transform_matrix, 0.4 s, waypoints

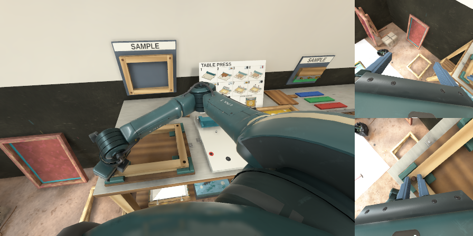R 415 -1 55, 31 19 -93, 53 -85 1, 19. L 330 418 320, 75 11 -66, 7 -99 -9, 110. Base. Head -37 41. Camera 96 -51 504, 60 -45 -66, -60 -80 0
right matrix: 0.789 0.528 0.314 0.415 0.493 -0.849 0.188 -0.001 0.365 0.006 -0.931 0.055; gripper: 0.019
left matrix: 0.661 0.075 0.747 0.330 -0.017 -0.993 0.114 0.418 0.750 -0.088 -0.655 0.320; gripper: 0.110
base: 0.000 0.000 0.000
head: -0.649 0.719

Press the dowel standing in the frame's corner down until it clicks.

right matrix: 0.789 0.527 0.314 0.417 0.493 -0.850 0.188 0.001 0.366 0.007 -0.931 0.068
left matrix: 0.661 0.074 0.747 0.330 -0.017 -0.993 0.114 0.418 0.750 -0.088 -0.655 0.320
